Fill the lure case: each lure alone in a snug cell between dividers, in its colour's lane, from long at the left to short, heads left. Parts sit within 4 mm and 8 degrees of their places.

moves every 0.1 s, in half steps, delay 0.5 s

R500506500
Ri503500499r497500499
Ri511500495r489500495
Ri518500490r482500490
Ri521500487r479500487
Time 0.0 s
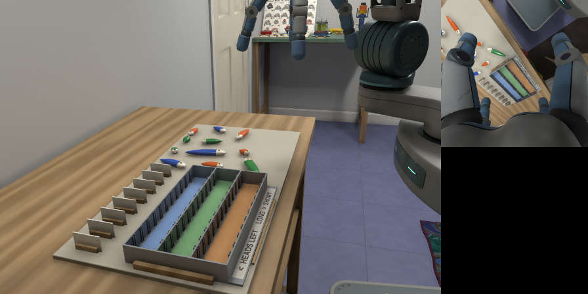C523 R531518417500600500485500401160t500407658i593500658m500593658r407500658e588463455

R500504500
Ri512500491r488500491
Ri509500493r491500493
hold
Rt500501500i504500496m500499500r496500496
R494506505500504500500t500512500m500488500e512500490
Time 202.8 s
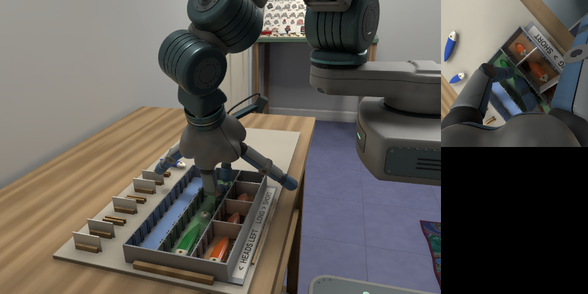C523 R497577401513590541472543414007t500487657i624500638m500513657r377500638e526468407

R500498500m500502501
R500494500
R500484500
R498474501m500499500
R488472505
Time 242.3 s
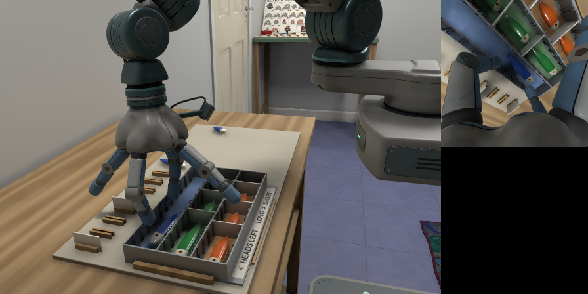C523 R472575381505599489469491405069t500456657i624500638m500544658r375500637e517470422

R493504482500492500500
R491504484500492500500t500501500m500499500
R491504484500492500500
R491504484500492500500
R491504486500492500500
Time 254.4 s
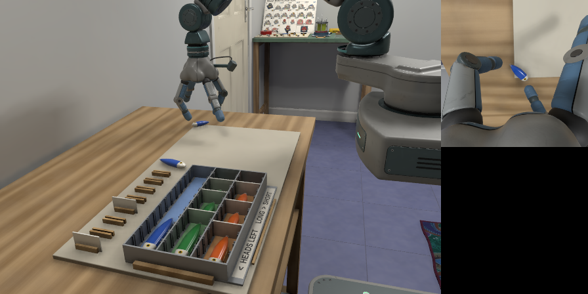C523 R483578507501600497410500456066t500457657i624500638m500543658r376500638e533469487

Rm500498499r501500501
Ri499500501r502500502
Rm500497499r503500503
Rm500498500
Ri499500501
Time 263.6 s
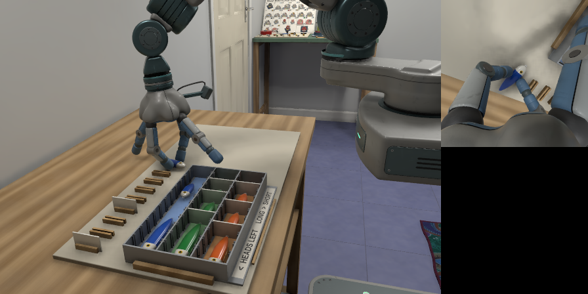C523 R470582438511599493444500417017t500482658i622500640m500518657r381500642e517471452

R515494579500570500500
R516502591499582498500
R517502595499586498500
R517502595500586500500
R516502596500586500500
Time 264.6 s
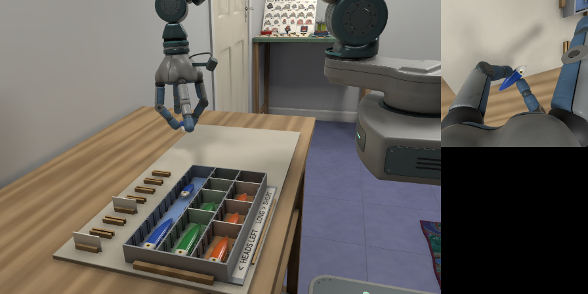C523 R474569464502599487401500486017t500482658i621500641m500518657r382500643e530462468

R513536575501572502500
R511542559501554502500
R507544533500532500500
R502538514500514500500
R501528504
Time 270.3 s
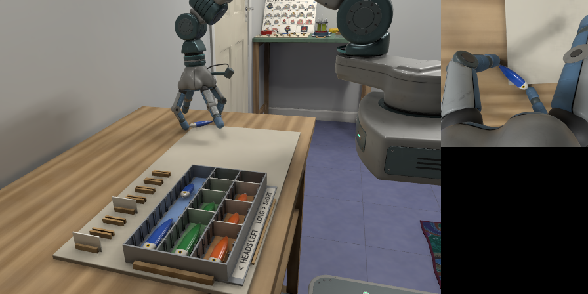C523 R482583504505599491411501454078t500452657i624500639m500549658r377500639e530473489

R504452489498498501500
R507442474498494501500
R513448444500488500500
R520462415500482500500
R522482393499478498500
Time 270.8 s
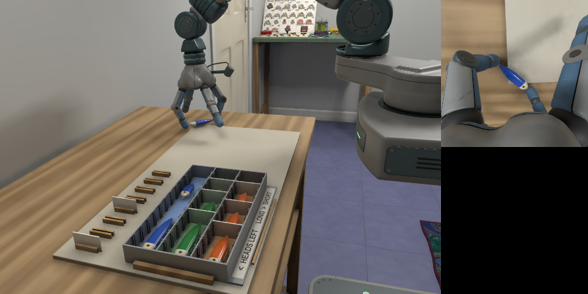C523 R482581504505599491411501454078t500452657i622500640m500549658r379500641e530473489

R521494383499476498500
R518502375499474498500
R515502372500474500500
R511502373499476498500
R505502373499476498500
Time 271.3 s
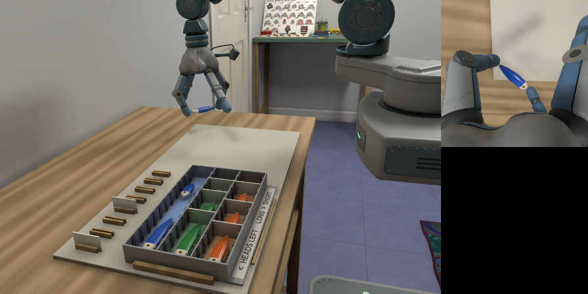C523 R485569490505600491416499446078t500452657i622500640m500549658r379500641e537463481

R498502374499474498500e489498444
R495502373500474500500e485504442
R492502373500474500500
R488502374499474498500
R482504374497476500500
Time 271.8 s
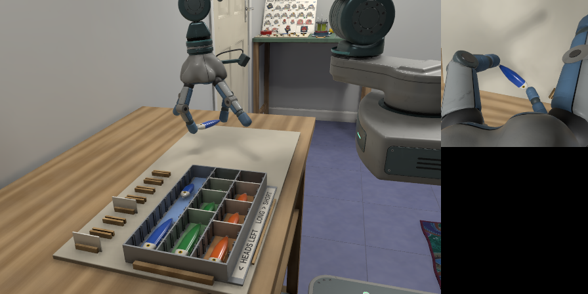C523 R489568457507599493430500428078t500452657i622500640m500549658r379500641e539457466

R478506377497476500500
R477512386500476500500
R476520400500478500500
R481520427498486501500
R488516455498492501500
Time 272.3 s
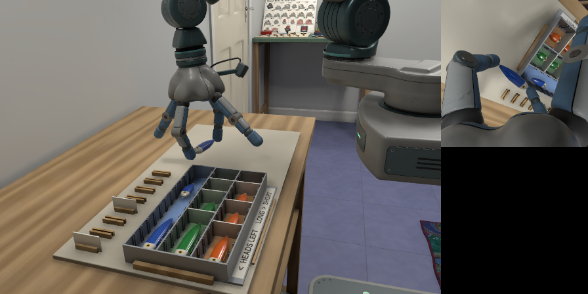C523 R487568423510599495449501414078t500452657i622500640m500549658r379500641e534458449

R495510481498496501500
hold
hold
hold
hold
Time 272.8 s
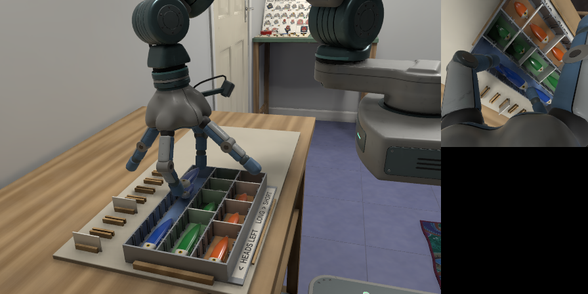C523 R482572398511599496465500406078t500452657i622500640m500549658r379500641e524464432

R500514500t500502500i499500501m500496499r501500501
R502528499i498500501
R502534499i498500502r502500501
R501534502i497500502r501500501
R501526502i496500503r501500501
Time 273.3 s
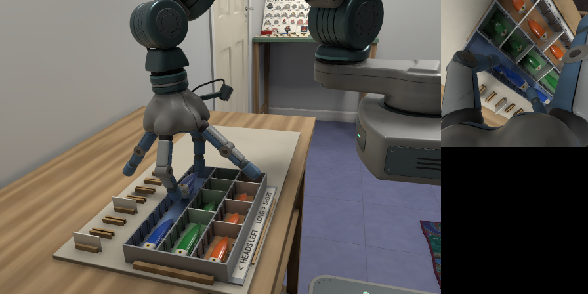C523 R481573396510599496467500406078t500452657i622500640m500549658r379500641e523465430

R500520500m500497500r503500503
R500512500i497500502r501500501
R500508500i499500501m500498500
Rt500501500i501500500m500499500r499500499
Rt500499500m500501500
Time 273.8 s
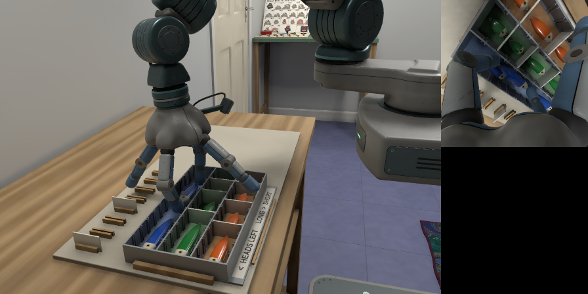C523 R482579396511599496466500406077t500452657i619500642m500548657r380500642e521468428

Rt500496500i501500499m500503500r499500499
Ri501500499
Rr499500499
R500500500i503500497m500502500r497500497
R500486500i504500496r496500497
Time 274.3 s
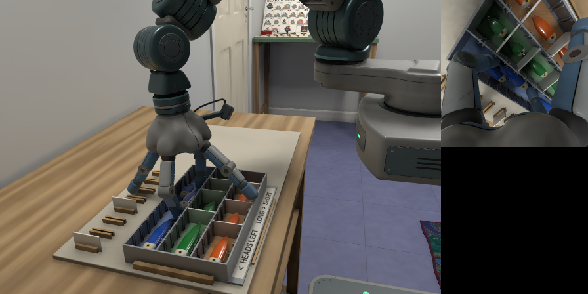C523 R481581396510599496466500406078t500452657i617500644m500548658r382500643e520469428

R500472500i504500496r496500497
R500458500i503500497
R498456501t500506500i503500498m500494500r498500498
R497470503503500500500t500512500m500488500r499500499
R497486503504500499500t500512500m500488500
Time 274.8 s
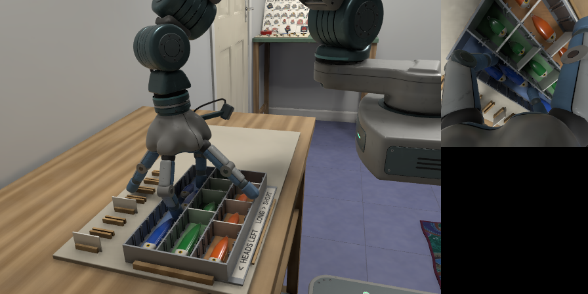C523 R481581396510599496466500406084t500448657i619500642m500551657r380500641e520469428

R495498504506498498500t500512500m500488500
R494502505507498499500t500512500m500488500
R494502505508498501500t500512500m500488500
R494502505508498501500t500512500m500488500
R494502505507498499500t500512500m500488500
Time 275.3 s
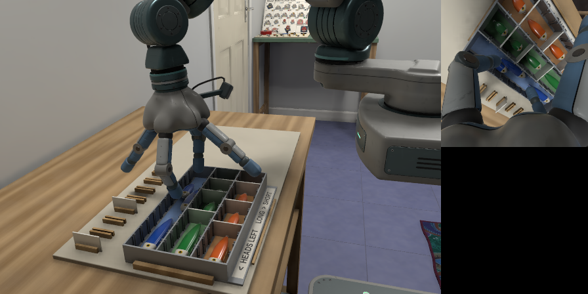C523 R481571397510599497466501406069t500456657i624500638m500544658r376500638e523464430

R492502506507498499500t500512500m500488500
R492502506508498501500t500503500m500493500
R494502505508498501500t500502499i498500502m500496498r503500502
R494502505509498498500t500504500i499500500m500495500r500500499
R494502505509498498500t500503499i499500501m500497499r501500501
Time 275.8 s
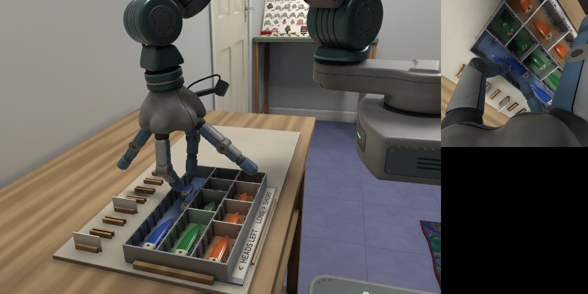C523 R480571398511599504468507405033t500475658i624500638m500527658r376500638e522465427

R492504506508498501500i497500502r502500502
R494502505508498501500t500501500i501500499r499500500
R494502505507498499500t500502500i498500502m500498499r502500502
R494504505506498500500i497500503r503500503
R495512504506498500500t500500501i502500499m500499501r499500499
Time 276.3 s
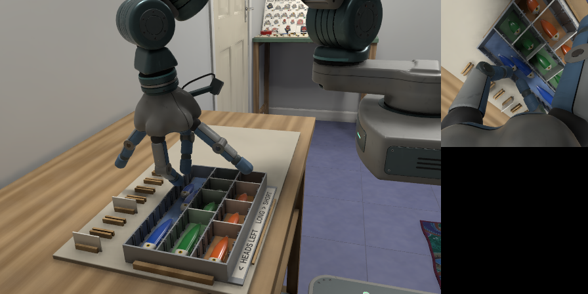C523 R478571400512599511470514406013t500484657i623500639m500516657r377500639e521466424

R497516503t500501500i501500499m500499500r499500499
R498518501503500500500t500500501i503500497m500500501r497500497
R500516503
Rt500499500
R500506500m500501501
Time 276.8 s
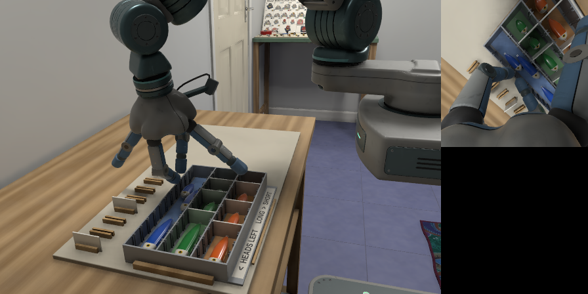C523 R476572402511598517472520406008t500487657i621500641m500514656r379500641e520468421

hold
Rm500503502
hold
R506512500497500500500e503506510
R514526498493500501500m500504503
R518532500493500501500m500506504
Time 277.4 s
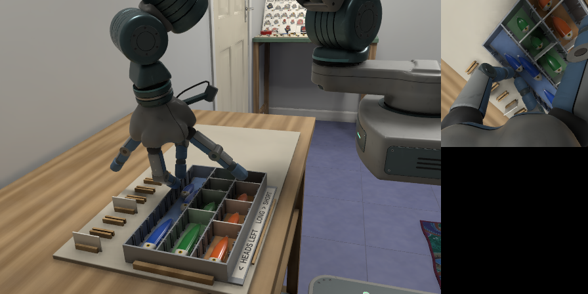C523 R476574402511598519472521406007t500486657i624500638m500512656r376500638e519470420

R510524499m500502501
R504514505498500501500m500499499
R504506515
R510506521500502500500
R511506522
R514506522500502500500t500498502
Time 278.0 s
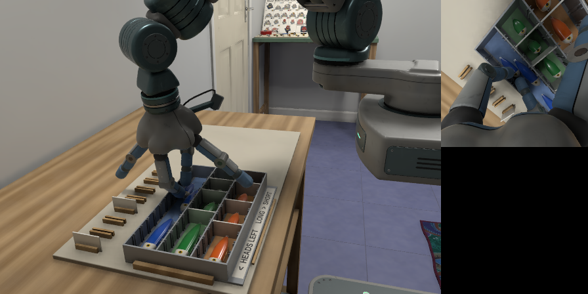C523 R478579401510598515472518406011t500486657i624500638m500515659r376500638e519471422

R518506521
R518506519499502498500
R513506512t500496502
R506506508
R504502505
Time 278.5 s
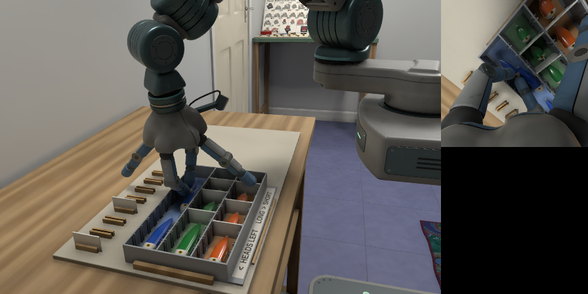C523 R480579405510598515471517406007t500488656i624500638m500514658r376500638e520470424

R501496502t500496502
R501486502
R494478502t500500499
R484476506t500502499
R480482507
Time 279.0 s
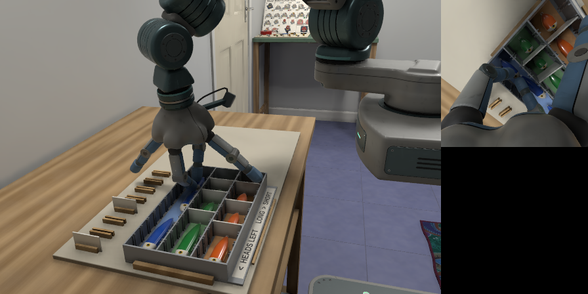C523 R483579408510598515470517406008t500487657i624500638m500514658r376500638e522468427

hold
hold
hold
R498502488496502501500t500489500m500511500
R498502476488502502500t500488500m500512500
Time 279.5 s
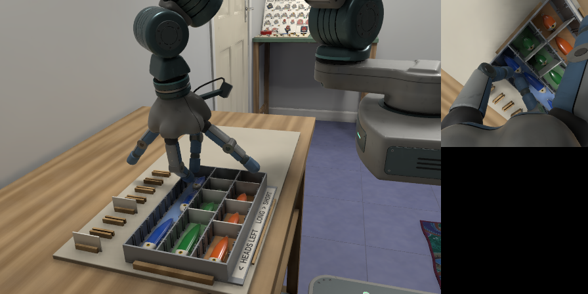C523 R481574409510598514470517406010t500485658i624500638m500514658r376500638e523466428

R498502457479502502500
R497504447473502502500m500505500
R497504453476502502500
R499506467481502503500
R501504483490500501500
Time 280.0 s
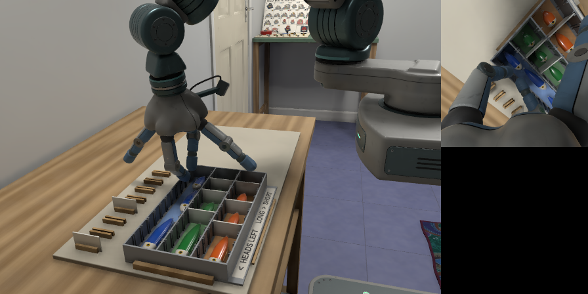C523 R480574408510599513469516406013t500484658i624500638m500516658r376500638e523466428

R500502494
hold
hold
hold
R509516495501500504500
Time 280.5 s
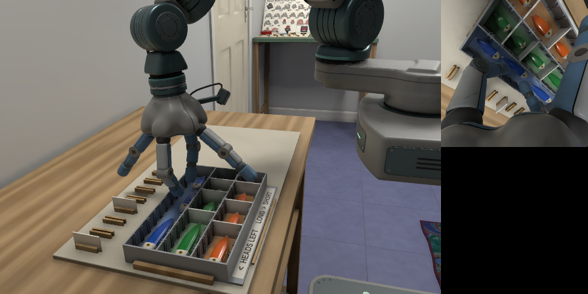C523 R479574397508599494467497405033t500474658i624500638m500526658r376500638e523466431

R516530491505500509500
R513528494
R503518497
R492510496501504502500
R484506490501506502500
R484506490500506500500
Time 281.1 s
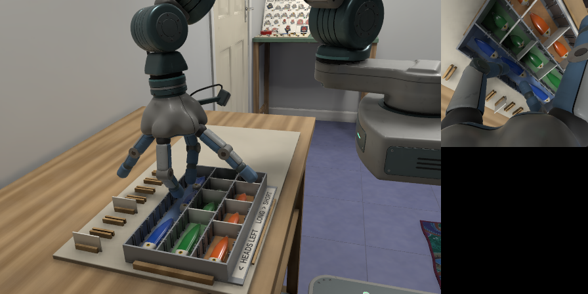C523 R480575396507600493468496405033t500474658i624500638m500526658r376500638e523466430

R488506495
R496502498m500501500
R499498498t500499500
R500490500
R498480501
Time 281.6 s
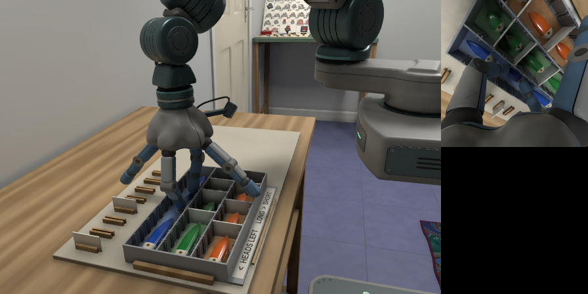C523 R481579395504600496466497406033t500474658i624500638m500526658r376500638e522467427

R488476505
R480478507t500501500
R484488506
hold
hold
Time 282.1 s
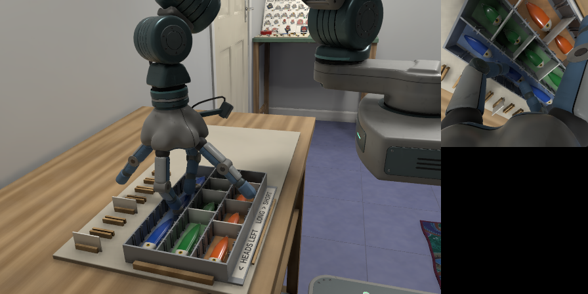C523 R479578393504600496465498407034t500473658i624500638m500527658r376500638e522467427

hold
R488496502t500511500m500489500
R473490502t500502499i499500501m500497499r501500501
R447490503501496502500t500504500i501500500m500496500r499500500
R427496504504494502500t500505500m500495500
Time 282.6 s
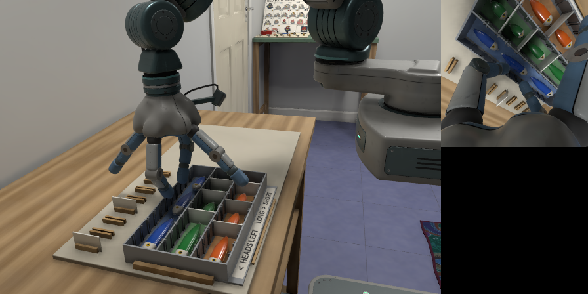C523 R476573394504600496465497406034t500474658i624500638m500527658r376500638e522466428

R417504504504496502500t500505500m500496500
R420510505504496502500t500504500m500495500
R440512503t500502499i499500501m500497499r501500501
R463512503501498502500t500501500m500499500
R483508501m500499500
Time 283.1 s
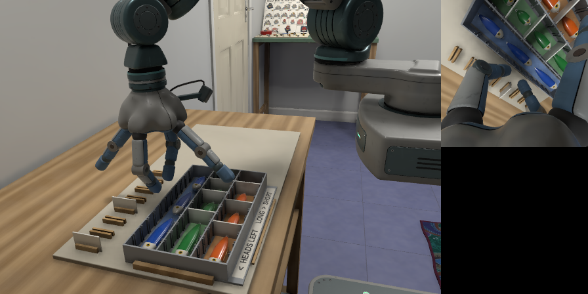C523 R468571395504600496466498406023t500479658i624500638m500522657r376500638e520467428

hold
hold
Ri500500499
hold
R502510493
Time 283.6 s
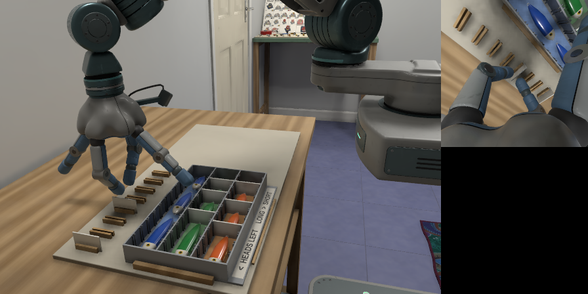C523 R452573396504600499469500405013t500485657i624500638m500516657r376500638e509476424

R503524482500498500500
R505530478i501500500
R502526487
R500516497t500505500m500495500
R500510503
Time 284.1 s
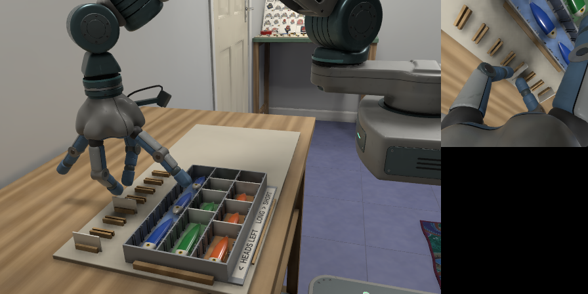C523 R452573396503600499469500405012t500485658i623500638m500516657r376500638e509477424

R500506500t500505500m500495500
Rt500505500m500495500
R500502500t500505500m500495500
Rt500501499m500499499
Rt500501498i498500501m500498498r501500501
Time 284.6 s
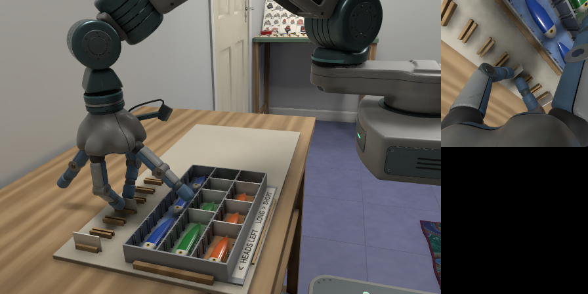C523 R452579393503600499470500405008t500487658i624500638m500514657r376500638e507479421

R500500500i498500502r502500502
R500486500i496500503
R501468502i496500504
R503452500
R510448497e522474510
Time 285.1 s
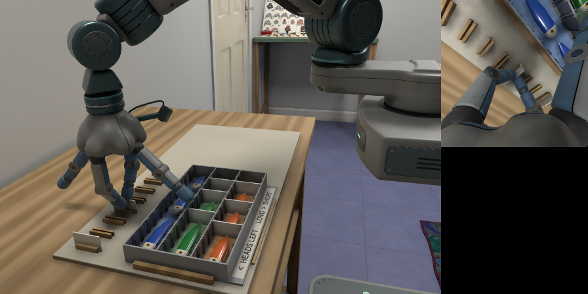C523 R452579393503600499470500405000t500491658i624500638m500510658r376500638e507480421

R532462486e531474508
R557482478i501500499r501500501
R581500469
R591512462
R575516471
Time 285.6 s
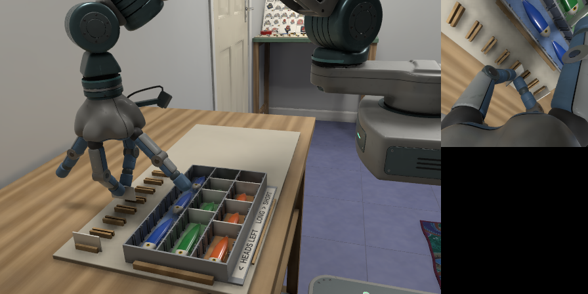C523 R453573393503600499470500405000t500491657i620500642m500510657r378500640e509476422

R547514481
R522510492
R509506498
hold
hold
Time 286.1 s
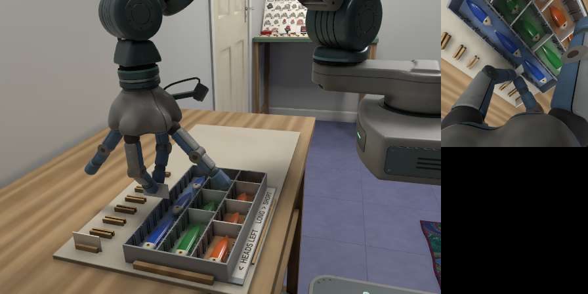C523 R471569385502600499470500405000t500491657i620500642m500510657r379500641e519469422

R500504500
R503508500
R503512500
R500512500
R498516501
R500522500
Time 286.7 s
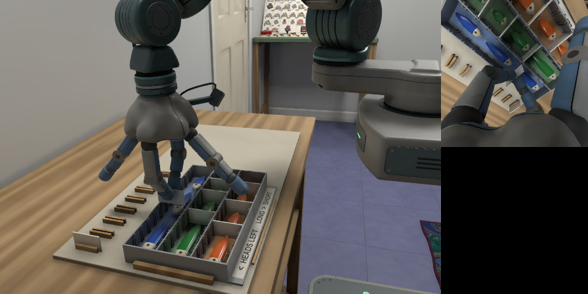C523 R475570384503600499470500405000t500491657i620500642m500510657r379500641e522467421

R500526500
R500528500
R500522500
R500514500t500501500
R500508500m500499500
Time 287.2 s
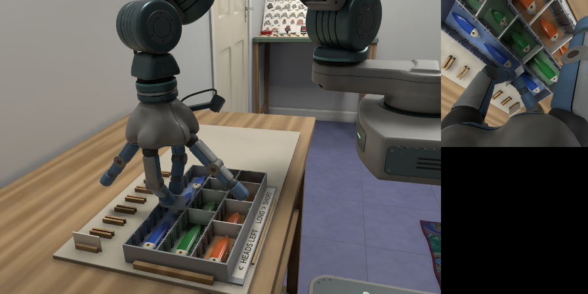C523 R475573384503600499470500405000t500491657i620500642m500510657r379500641e521468421

Rt500499500m500501500
Rt500497500m500504500
Rt500495500m500505500
hold
Ri502500498r498500499
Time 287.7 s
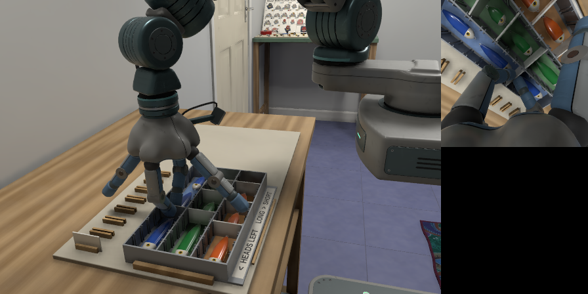C523 R475578384503600499470500405000t500491657i620500642m500510657r379500641e520470419

Ri503500497r498500498
Rt500499500i503500497m500501500r497500497
hold
hold
Ri501500499
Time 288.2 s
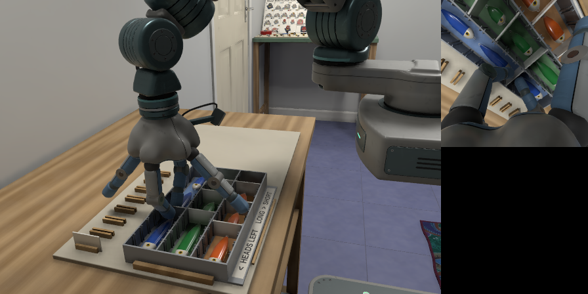C523 R475578384503600499470500405010t500486658i620500642m500514657r379500641e520471419

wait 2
R500486500
R497470500
R484462493
R463468484
R430482470
R403498459
R389508452
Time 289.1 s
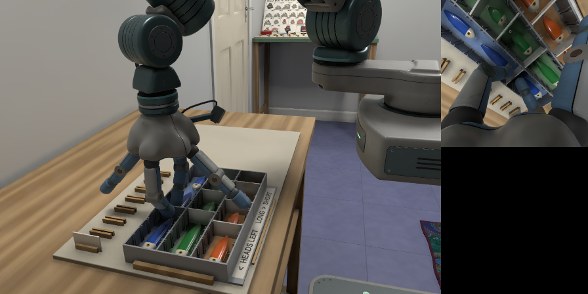C523 R475576384503600499470500405012t500485658i624500639m500515657r376500638e520470419

R395514456
R420516468500502503500
R449516480
R475510489
hold
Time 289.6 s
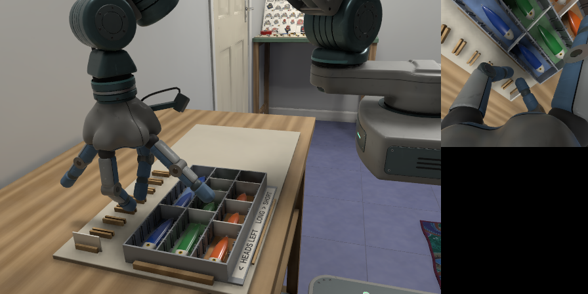C523 R459570377504600499470500405012t500485658i624500639m500515657r376500638e513474415

hold
R500502503
hold
R500502500
R500504497
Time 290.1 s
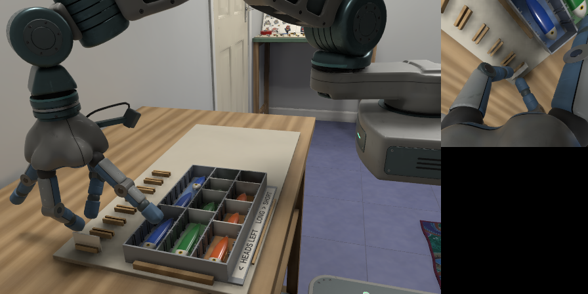C523 R444573370503600499469500405012t500485658i624500639m500515657r376500638e502489405

R502516487
R503530479
R501530483
R500520494t500505500m500496500
R500510500
R501508502t500505500m500496500
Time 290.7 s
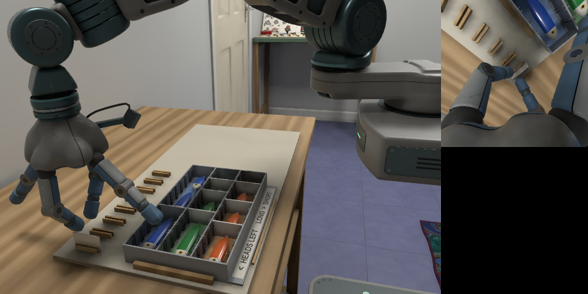C523 R443573370503600499469500405012t500485658i624500639m500515657r376500638e502489405

Rt500506500m500495500
hold
Rt500502500
Rt500501498i499500500m500498498r501500501
Ri498500501r502500502
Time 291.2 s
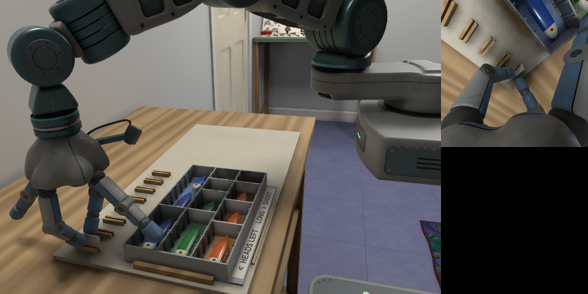C523 R444578367503600499469500405008t500487658i624500639m500514657r376500638e501492403

R500494500i497500503m500498498
R500476500r502500502
R501458502i497500503
R504444505
R516450516i499500500
